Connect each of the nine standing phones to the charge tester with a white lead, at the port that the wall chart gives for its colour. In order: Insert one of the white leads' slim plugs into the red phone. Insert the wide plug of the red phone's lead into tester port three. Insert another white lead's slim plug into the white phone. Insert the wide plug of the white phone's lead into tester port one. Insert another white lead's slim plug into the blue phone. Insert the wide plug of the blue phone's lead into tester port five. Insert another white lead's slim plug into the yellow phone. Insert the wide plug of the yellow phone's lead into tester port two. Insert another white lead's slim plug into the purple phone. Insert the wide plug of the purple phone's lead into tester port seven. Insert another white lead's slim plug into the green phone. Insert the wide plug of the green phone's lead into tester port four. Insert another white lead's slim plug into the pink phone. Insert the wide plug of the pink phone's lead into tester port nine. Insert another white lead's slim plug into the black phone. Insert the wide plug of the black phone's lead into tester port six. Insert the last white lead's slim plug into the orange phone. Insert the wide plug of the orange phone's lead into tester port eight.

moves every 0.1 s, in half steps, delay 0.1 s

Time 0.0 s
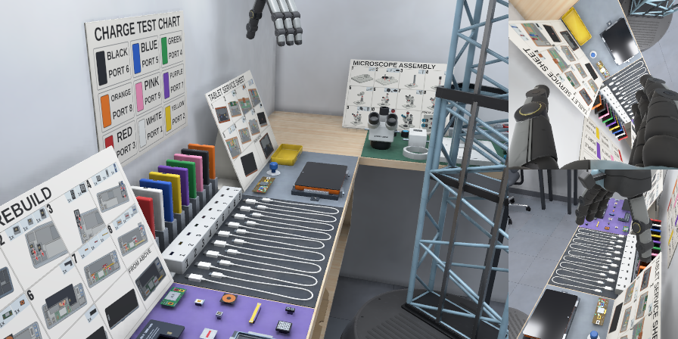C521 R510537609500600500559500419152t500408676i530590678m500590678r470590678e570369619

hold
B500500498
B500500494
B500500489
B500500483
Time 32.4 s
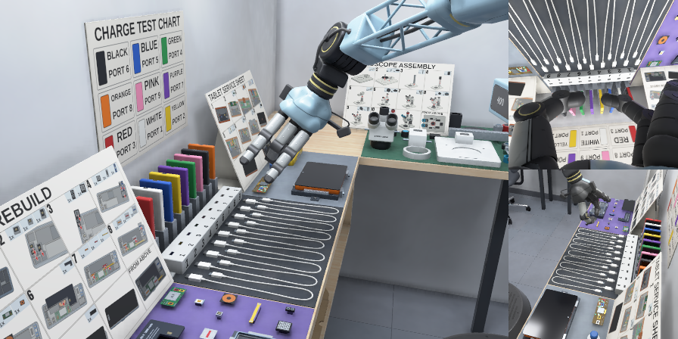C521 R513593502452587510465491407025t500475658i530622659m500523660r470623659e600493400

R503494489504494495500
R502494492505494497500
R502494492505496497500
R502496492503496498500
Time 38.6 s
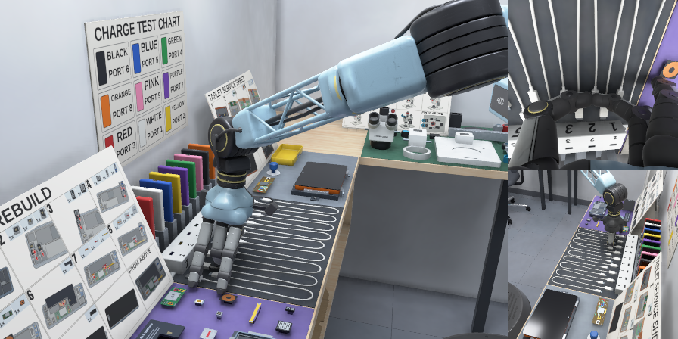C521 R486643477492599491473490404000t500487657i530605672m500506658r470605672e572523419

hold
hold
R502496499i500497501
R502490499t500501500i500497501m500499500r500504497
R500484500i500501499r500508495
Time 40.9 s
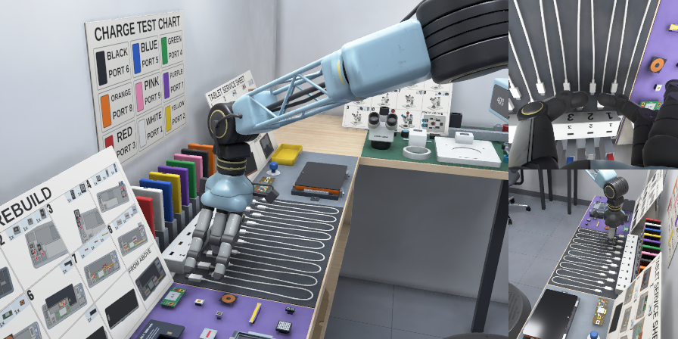C521 R486636477492599491473490404017t500479658i530623658m500519660r470622660e573518418

Rr500502498
hold
Rr500502498
R500504500r500503497
R500508500
R500508500
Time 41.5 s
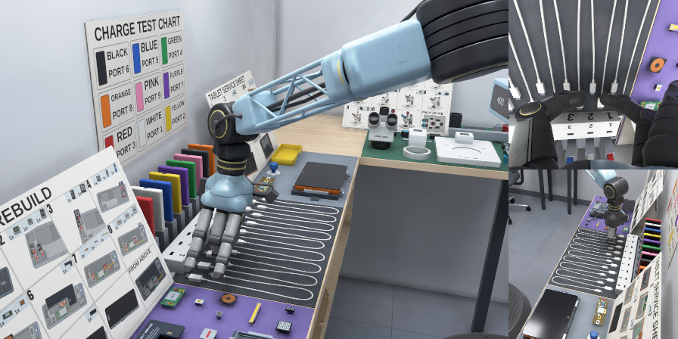C521 R486636477492599491473490404021t500476658i530625657m500521660r470622659e573518418

hold
R501498502
hold
R500498500
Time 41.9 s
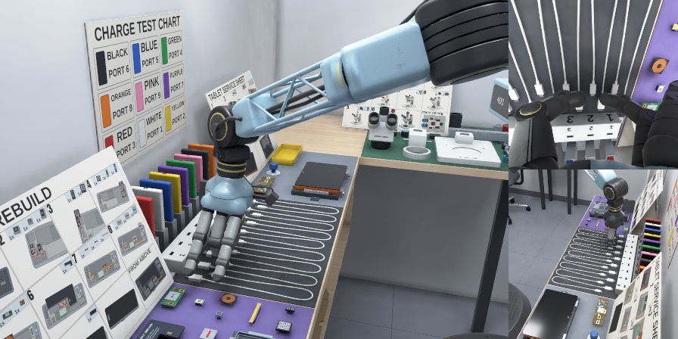C521 R486637477492599491473490404021t500476658i530625657m500521660r470623659e573518418

hold
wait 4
R501510497494500501500
R500520496490500503500
R500522500492500502500
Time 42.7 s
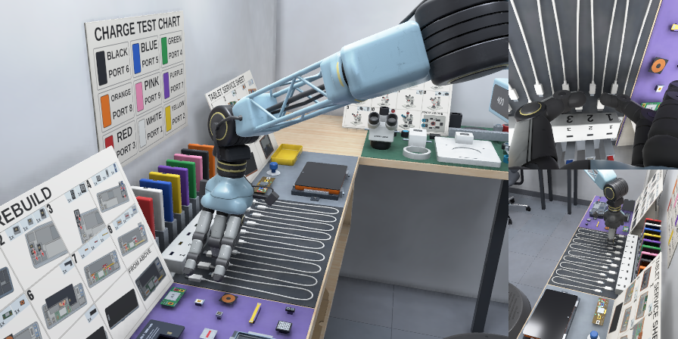C521 R486638476492599490473488405021t500476658i530625657m500521660r470623659e572518419

R500518500
R500516500
R500512500
hold
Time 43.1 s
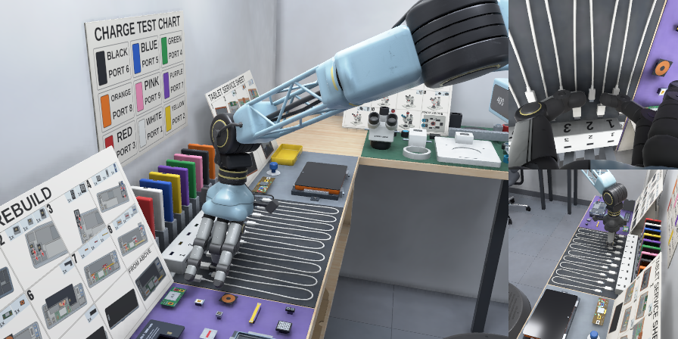C521 R486642476491599486473484405021t500476658i530625657m500521660r470622659e570519421

hold
R500504500t500503501m500496500r500502498
Rt500505501m500495500
Rm500495500
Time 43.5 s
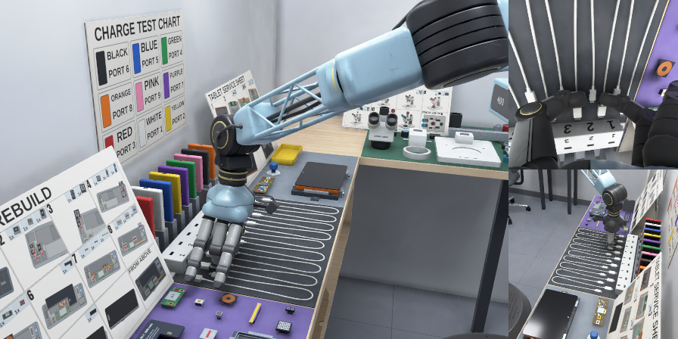C521 R486642476491599487473485405019t500478658i530625657m500519660r470622659e570520420

Rt500505500m500495500
R499504498498500501500t500504500m500495500
R499504498t500504500m500495500
Rt500504500m500495500
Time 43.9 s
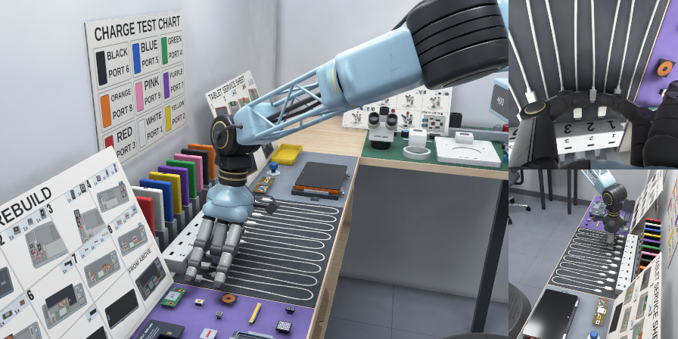C521 R486642476491599487473485405008t500483658i530625657m500513660r470621660e571520420

Rt500504500m500495500
R500502500t500504500m500495500
Rt500499500m500499500
Rt500500499i500499501m500498498r500502498
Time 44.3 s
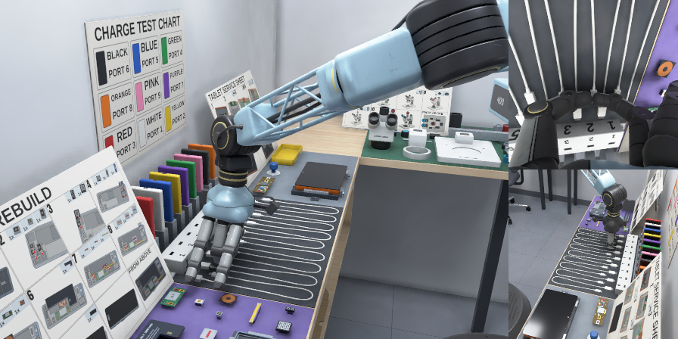C521 R486643476491599487473485405000t500486658i530625657m500508660r470621660e570520420

Rt500502498i500495504m500496497r500499501
Rt500505497i500491508m500492496r500495504
Rt500505498m500493497r500492506
Ri500492506r500491506
